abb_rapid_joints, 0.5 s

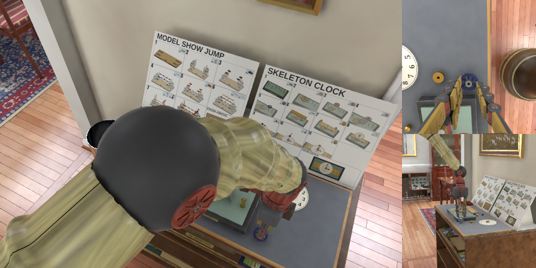R joints 24 25 35 82 1 37 67, 585 -239 83, 1 0 -100, -100 2 -1, 27. Torso joints 259. Base. Camera 200 -225 895, 58 27 -77, 44 -90 1
MoveAbsJ [23.5,25.4,35.3,81.6,0.5,37.0,67.4], vmax, fine, tool0;
g_MoveTo 27.4;
Set_torso [259.4];
Set_base [0.0,0.0,0.0];

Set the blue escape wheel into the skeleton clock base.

MoveAbsJ [23.4,25.5,35.4,81.7,0.5,36.8,67.5], vmax, fine, tool0;
Set_base [0.1,0.0,0.0];
